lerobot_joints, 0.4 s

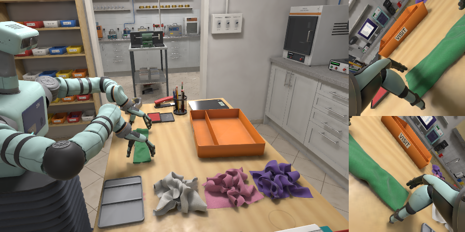R joints 86 53 -72 118 -159 100 -125, 507 -96 940, -2 0 -100, 100 0 -2, 81, tips 13 -8 104, 18 86 105, 3 87 105. L joints 72 57 -57 121 82 -107 110, 502 137 940, -2 0 -100, -100 -1 2, 81, tips 13 11 103, 17 -85 105, 4 -90 105. Torso joints 215. Base. Camera 555 -868 1448, 11 90 -41, 99 -13 -3
{"right_j1.pos": 85.9, "right_j2.pos": 53.4, "right_j3.pos": -72.1, "right_j4.pos": 117.6, "right_j5.pos": -159.0, "right_j6.pos": 100.0, "right_j7.pos": -125.4, "right_grip.pos": 100, "right_thumb_x.pos": 12.6, "right_thumb_y.pos": -7.8, "right_thumb_z.pos": 104.0, "right_index_x.pos": 17.9, "right_index_y.pos": 86.5, "right_index_z.pos": 104.8, "right_middle_x.pos": 3.0, "right_middle_y.pos": 87.1, "right_middle_z.pos": 105.1, "left_j1.pos": 71.8, "left_j2.pos": 56.5, "left_j3.pos": -56.8, "left_j4.pos": 121.2, "left_j5.pos": 82.1, "left_j6.pos": -107.2, "left_j7.pos": 110.2, "left_grip.pos": 100, "left_thumb_x.pos": 12.7, "left_thumb_y.pos": 10.7, "left_thumb_z.pos": 103.2, "left_index_x.pos": 17.3, "left_index_y.pos": -85.3, "left_index_z.pos": 105.4, "left_middle_x.pos": 3.6, "left_middle_y.pos": -89.6, "left_middle_z.pos": 105.2, "t1.pos": 214.7, "forward.pos": 0.0, "left.pos": 0.0, "turn_left.pos": 0.0}

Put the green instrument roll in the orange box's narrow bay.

{"right_j1.pos": 85.8, "right_j2.pos": 53.7, "right_j3.pos": -72.0, "right_j4.pos": 117.7, "right_j5.pos": -158.9, "right_j6.pos": 99.8, "right_j7.pos": -125.5, "right_grip.pos": 100, "right_thumb_x.pos": 12.6, "right_thumb_y.pos": -8.0, "right_thumb_z.pos": 104.5, "right_index_x.pos": 17.8, "right_index_y.pos": 86.3, "right_index_z.pos": 104.9, "right_middle_x.pos": 3.4, "right_middle_y.pos": 87.2, "right_middle_z.pos": 104.9, "left_j1.pos": 72.0, "left_j2.pos": 56.4, "left_j3.pos": -56.9, "left_j4.pos": 121.2, "left_j5.pos": 82.2, "left_j6.pos": -107.4, "left_j7.pos": 110.4, "left_grip.pos": 100, "left_thumb_x.pos": 12.9, "left_thumb_y.pos": 10.3, "left_thumb_z.pos": 103.4, "left_index_x.pos": 17.4, "left_index_y.pos": -88.3, "left_index_z.pos": 104.5, "left_middle_x.pos": 3.6, "left_middle_y.pos": -88.9, "left_middle_z.pos": 105.1, "t1.pos": 214.7, "forward.pos": 0.2, "left.pos": 0.0, "turn_left.pos": 0.0}
